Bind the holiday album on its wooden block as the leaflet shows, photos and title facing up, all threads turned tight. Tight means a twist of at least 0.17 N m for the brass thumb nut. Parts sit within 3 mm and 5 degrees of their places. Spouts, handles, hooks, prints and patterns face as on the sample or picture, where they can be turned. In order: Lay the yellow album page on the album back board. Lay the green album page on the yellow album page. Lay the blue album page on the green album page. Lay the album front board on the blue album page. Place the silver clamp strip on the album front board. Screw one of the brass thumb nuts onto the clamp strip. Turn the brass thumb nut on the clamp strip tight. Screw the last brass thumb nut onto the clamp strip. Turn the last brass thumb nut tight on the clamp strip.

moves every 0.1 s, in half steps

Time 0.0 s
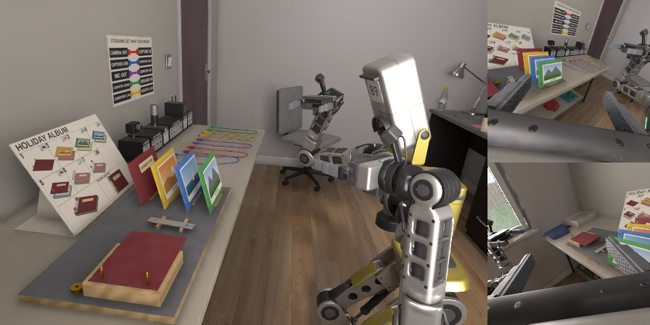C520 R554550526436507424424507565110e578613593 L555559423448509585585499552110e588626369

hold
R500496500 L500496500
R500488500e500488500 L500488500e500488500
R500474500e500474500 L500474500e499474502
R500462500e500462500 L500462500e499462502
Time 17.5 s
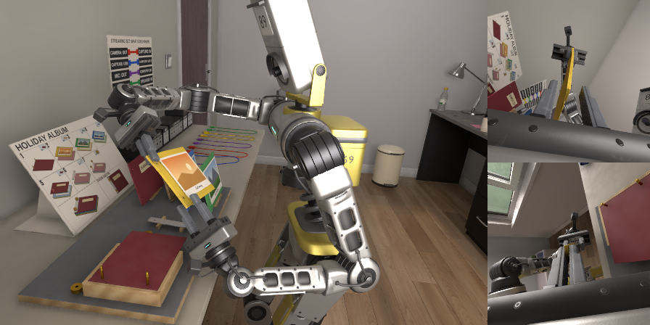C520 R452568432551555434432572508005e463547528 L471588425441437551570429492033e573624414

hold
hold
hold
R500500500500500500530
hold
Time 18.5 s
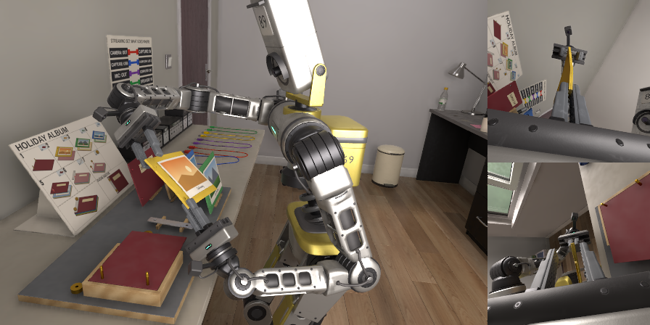C520 R451568433551555434431572508035e463547528 L472589424441437551569428492005e574624414

R489488516499502502500 L504514485500498492500
R489488516499502504500 L499518475498496485500
R492490514495502509500 L491520466498494479500
R495492511494504513500 L482522460499492473500
R498496508493504517500 L479522457499490468500
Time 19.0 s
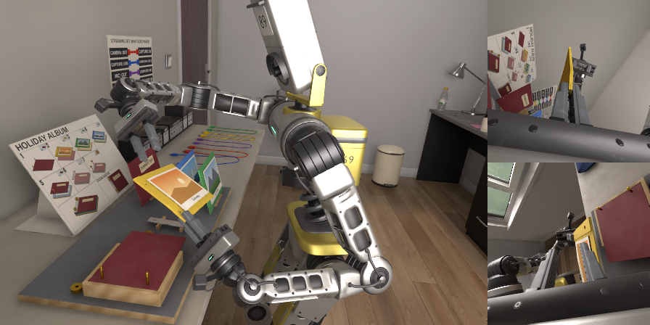C520 R449565436545556431426567507035e463545533 L469594416428450548555417495005e578622409

R501500502493504519500 L475520455499490466500
R502502501493506519500e505492533 L476520454499492466500
R502502501493506517500 L476520454499492466500
R501502502494504515500 L477522456499490466500
R502500501494504513500 L477522456499490466500
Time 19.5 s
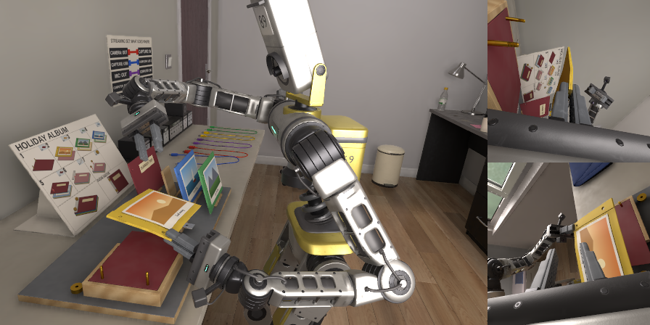C520 R449565437533558425417555506035e464544541 L463600404412475542527404499005e582615394

R501500502495502509500 L479526459499492468500
L484530462499494473500
L487536467498494479500
L491538474499496483500
L492536483499496487500
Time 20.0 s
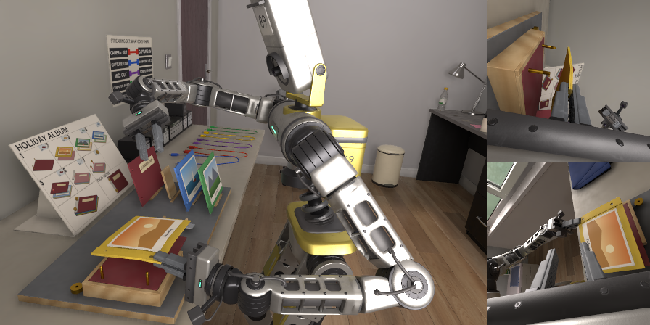C520 R450565437531557424415553506035e465544543 L459608395407495537506400501005e582607380

L495530488500498492500
L498520493
L499510498499500498500
L500504500
hold
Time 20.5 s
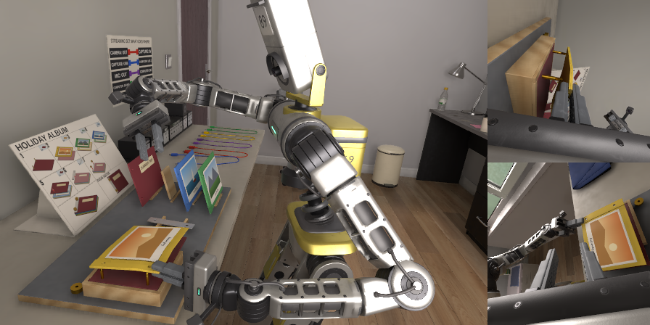C520 R450565437531557424416553506035e465544543 L459612394407498536502400502005e582606379

hold
L498500499
L494502500
L492504500499500502500
L492506500
L496508501
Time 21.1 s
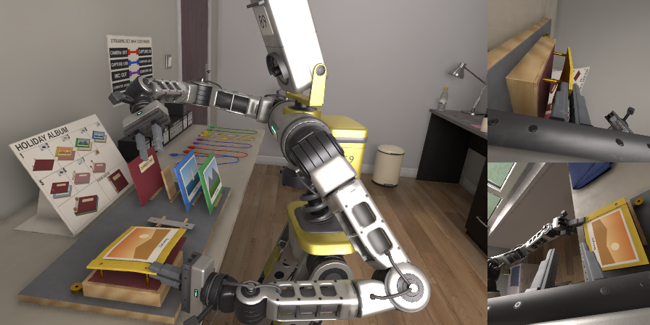C520 R450565437531557424416553506035e465544543 L457613394407498536503400502005e580607379

L499508502
L500510500
L500510500
L500506500
L500504500
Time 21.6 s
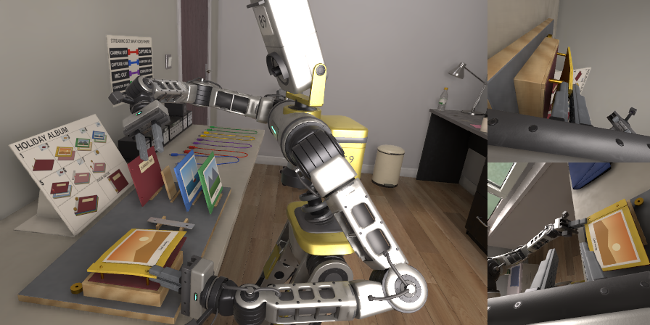C520 R450565437531557424416553506035e465544543 L457615394407498536503400502005e580609380

hold
L500502500
hold
hold
R504504509501500502500 L500502500
R510506524505500504500 L500506500501500498500
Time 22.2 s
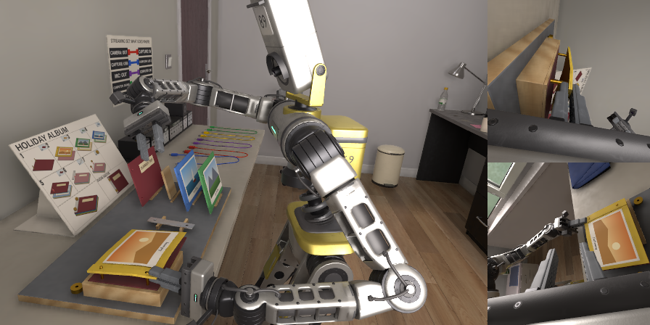C520 R450566438530558425415552507035e465544543 L457616394407498536503400502005e580609381

R518512545511498505500 L500510500499500496500
R527516564514496508500 L500512500499500496500
R535522581518496511500e527476566 L500510500499500496500
R540524593521496512500e534474572 L500508500499500498510
R541524597521494512500e538478571 L500504500499500498508
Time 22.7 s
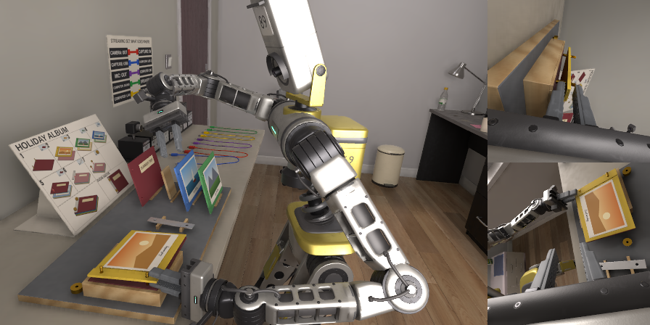C520 R459571458526572435410543511035e470539558 L457618394407501536500400503014e580608379

R541526597521494512500 L500506500
R539528596522494510500
R538528594522494510500
R532534586520494510500
R525542574516494509500
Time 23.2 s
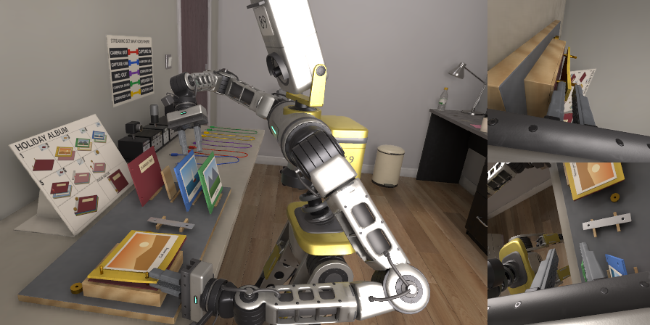C520 R468579483520585451406531514035e482537576 L457618394407502536500400503013e580608379

R516552559512496508500 L500502500
R511558543509498505500e520514524 L502500499
R507560525506498502500 L509498498
R507556512 L515496498
R509548507502500501500 L521496498
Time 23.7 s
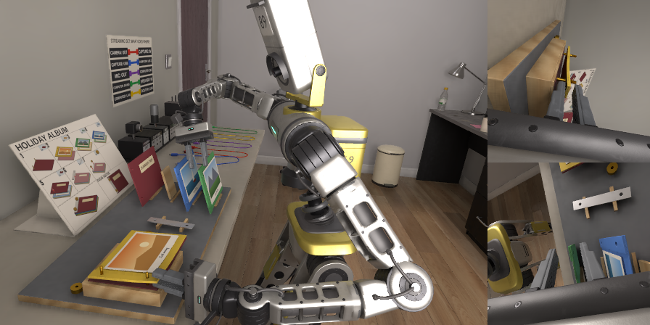C520 R470594491518588456405527513035e486542583 L460618393407502536499400503013e582607379

R508540502 L526498497
R507528498 L524500496
R505516497 L516500496
R502508499 L509500498
hold
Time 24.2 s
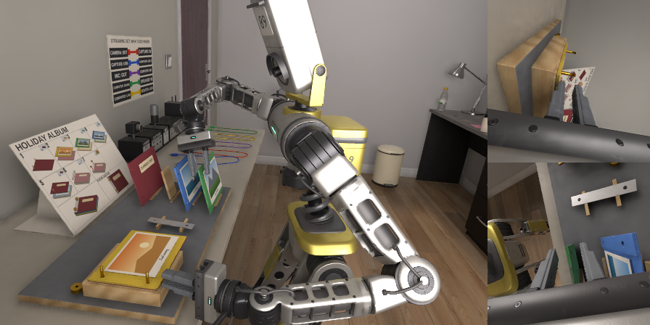C520 R472600491518588456405526514035e486544583 L464618393407502536499400503013e586605382

hold
hold
R500500500500500500465
hold
hold
hold
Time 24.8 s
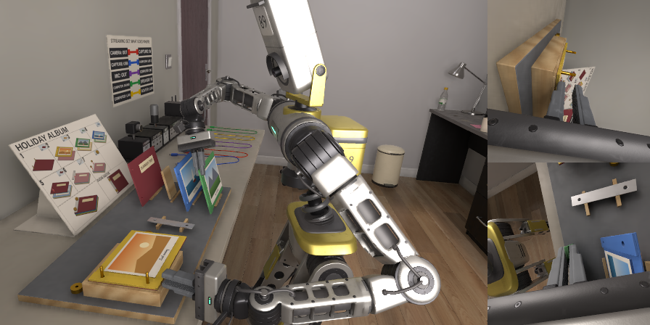C520 R472600491518588456405527514005e486544583 L464618393407502536499400503013e586605382

hold
hold
R500498500
R498494499
R497486497
R495480490
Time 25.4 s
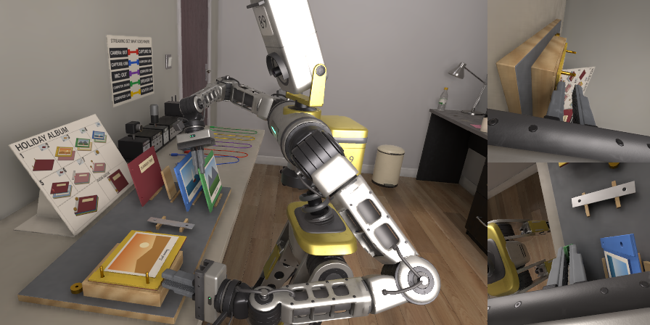C520 R472598491518588456405527514005e486544583 L464618393407502536499400503013e586605382

R493476475501500498500
R487472457
R483472437e460476449 L501496498
R481474422498500499500e455470431 L501490498
R480474411e454476422 L504480501501502502500
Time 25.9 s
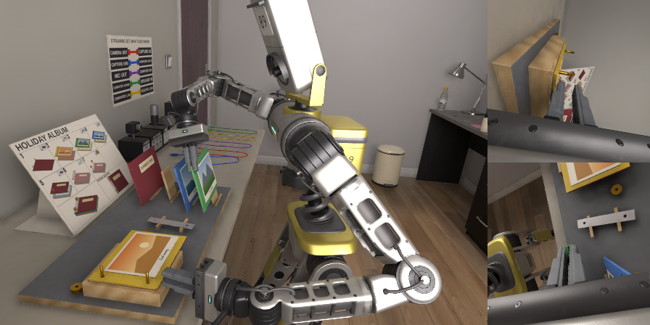C520 R468591475519588456405528513005e477538571 L464616393407502537499400503013e586605381

R479474407e456480415 L507470506500502506500
R479474407 L509464513501502511522
R479474407 L512464522501504519500
R476470410497502497500 L514466531501508525500
R474464416494502492500 L516468538501508532500
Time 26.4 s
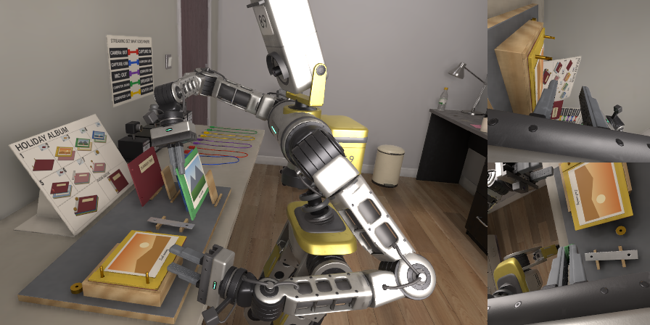C520 R462583451521587455406530514005e468534547 L467607398410486541516401502035e588608388

R473458426492504485500 L517472542503508534500
R474452438489504480500 L517474542502510536500
R473454451484504475500 L518474540502510536500
R476462462484506470500 L520474541502510536500
R479470471484506468500 L519474543503510534500
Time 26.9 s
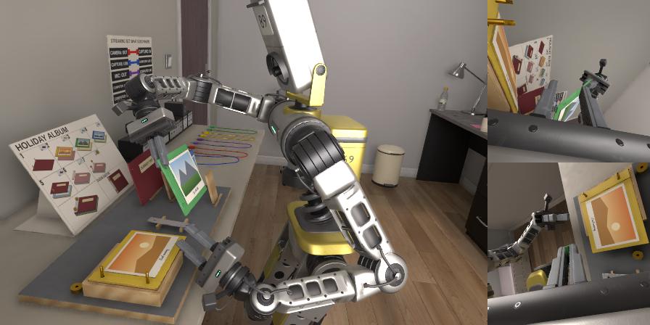C520 R455572436537575445415552513005e465539533 L472600410423457547547412497035e584617405

R483478479482506470500 L519476543503510534500
R486486484484506470500 L518476540503508532500
R487490488487506473500 L512474537502508530500
R490492491489504480500 L505474535502506523500
R494494492493502488500 L495474532502504515500
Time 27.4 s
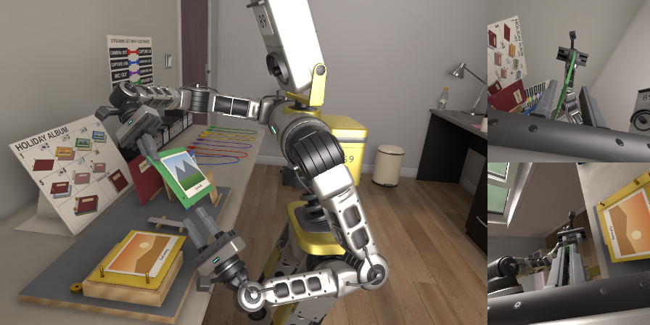C520 R452568432550557434430571508005e463547529 L475593420439438550568427492035e578622413

R497498497496502493500 L486474527500502508500
L481476522
L483480516
L489488509
L495494505
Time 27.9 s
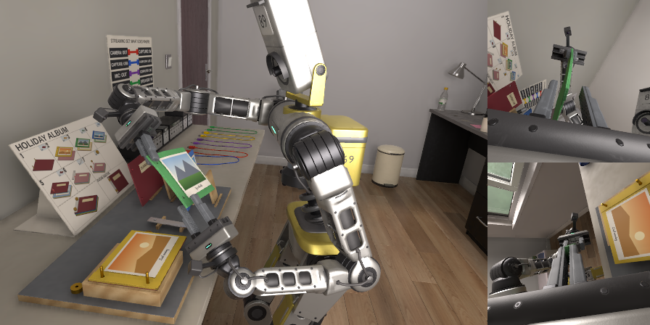C520 R452568432551555433432573508005e463548529 L471588424441437551569428492035e574624414

hold
hold
L500500500
hold
L500500500500500500465
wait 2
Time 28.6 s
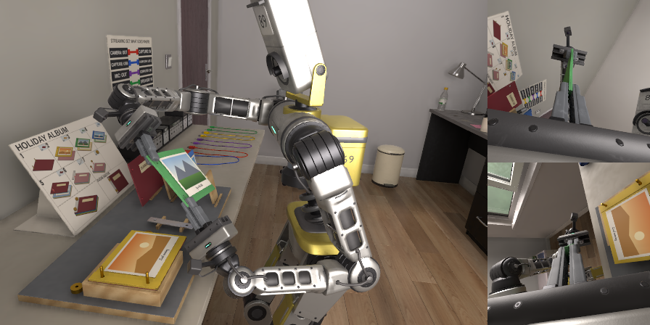C520 R452568432551555433432573508005e463548529 L471588424441437551569428492005e574624414

hold
hold
hold
R500500500500500500530
hold
hold
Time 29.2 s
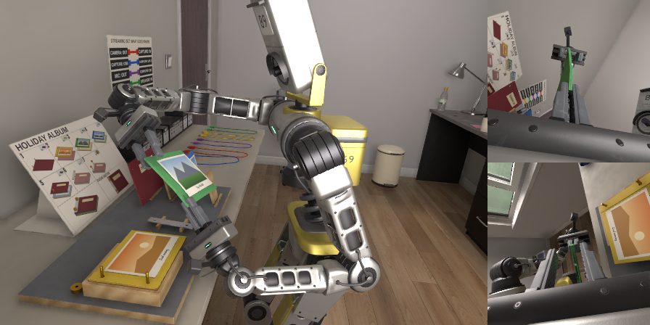C520 R452568432551555433432573508035e463548529 L471588424441437551569428492005e574624414

hold
R499498502 L501502498
R496496505 L505504497
R493492510 L506510493501500498500
R490488514499500502500 L504516485500498492500
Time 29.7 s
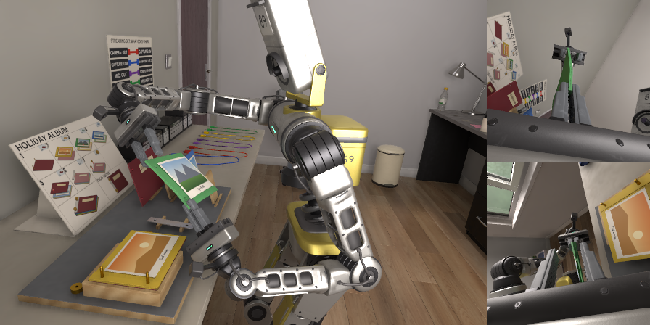C520 R451567434551555433432573508035e463548529 L472589423440438551568428491005e574624414

R489486516498502506500 L497520474500496485500
R490488514497502510500 L489520466500494479500
R493492510494504513500 L482520462499494473500
R498498506493504517500 L477522456499492468500
R503502505493504519500 L475522455497490466500
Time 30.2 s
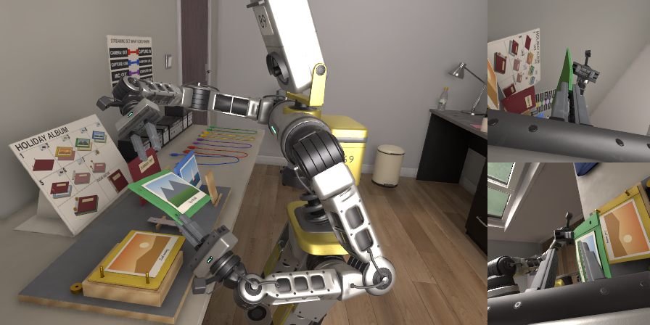C520 R449565437543557430425566507035e463547535 L469594415427452548553415495005e579621407

R501502502493506519500 L476522454497490466500
R501502502493506517500e504492528 L476520454499492466500
R502502501494504515500 L476522454499492466500
R502500501494502513500 L477524456499490468500
R500500500495502509500 L479526459498492470500
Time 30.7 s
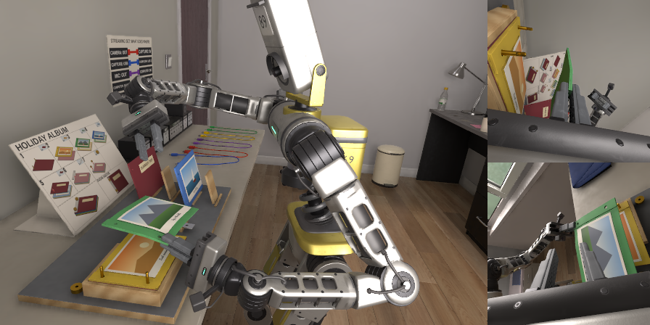C520 R449565437531558425416554506035e464545542 L462601401411480541522402500005e582613390

R500500500 L481528463499492473500
L484536468498494477500
L490538476499496483500
L495536482499498487500
L496530486500498492500
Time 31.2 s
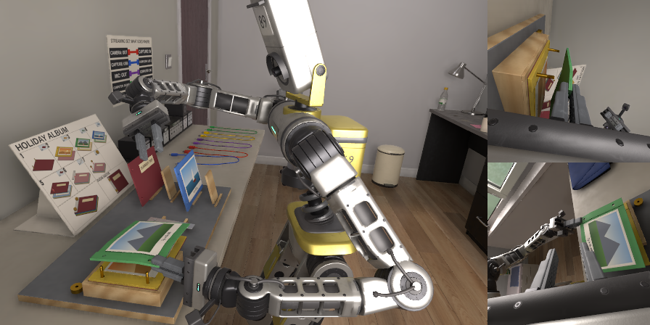C520 R449565437531558424416553506035e464545542 L459610394407496537505400501005e582607379

L498520493
L499512498501498498500
hold
hold
hold
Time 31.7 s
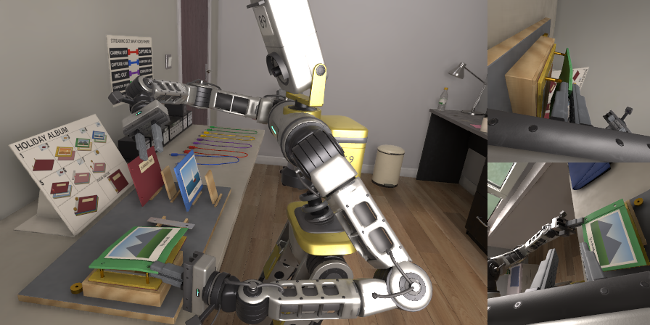C520 R449565437531558424416553506035e464546542 L458612393407497536503400501005e581607379

L498500499
L496502499501500502500
L494504500503500505500
L494506500503500505500
L498506501503500503500
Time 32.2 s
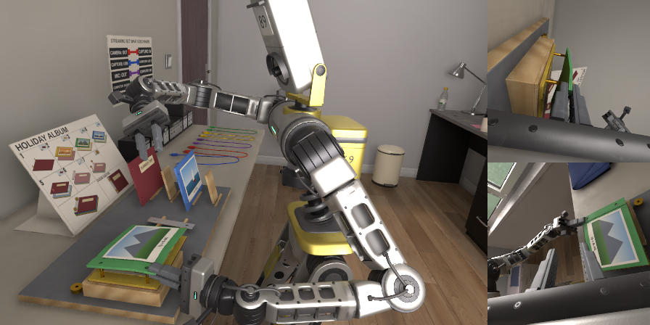C520 R449565437531558424416553506035e464546542 L457613393407494536506400500005e580610382

L500508500
L500510500
L500510500
L500508500
L500506500
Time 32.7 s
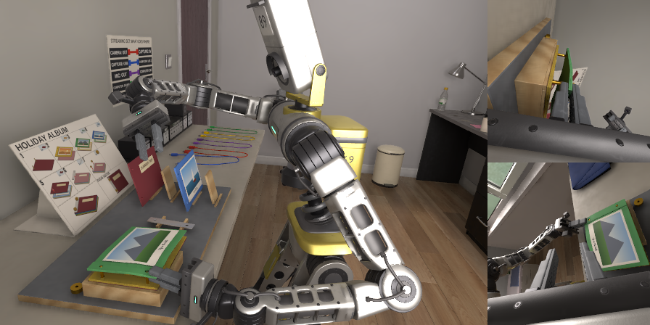C520 R449565437531558424416553506035e464545542 L457616393407494536506400499005e580611384

hold
hold
hold
R501504511501500502500 L500504500499500498500
R501508525505500504500 L500506500
R501512548510498507500 L500510500499500496500
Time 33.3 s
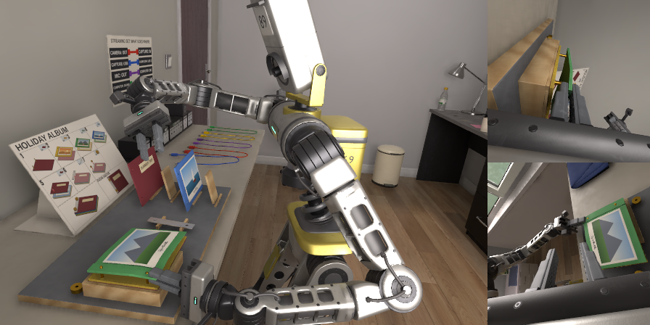C520 R449566439530559425415552507035e465545545 L457617393407495536505400499005e580611383

R503516570516496511500 L500512500499500496500
R502522588519496514500 L500510500499500496500
R503526599520496516500 L500506500499500496510
R504526603522494517500e531480565 L500504500499500498508
R504526603523494515500
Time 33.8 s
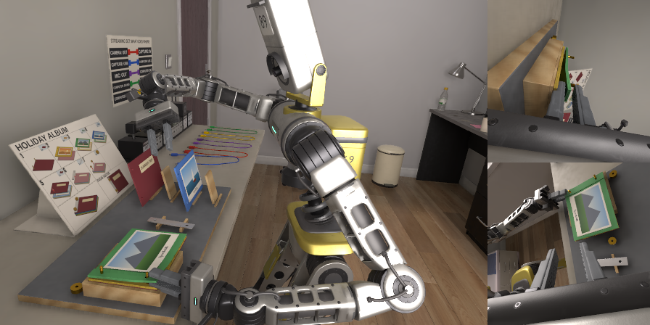C520 R450572463523574437408538512035e471541560 L457618394407498536502400500012e580610381

R502526601523496515500
R501528600523496515500
R501536590520494512500
R501544577516496509500
R500554558513498504500 L501504498
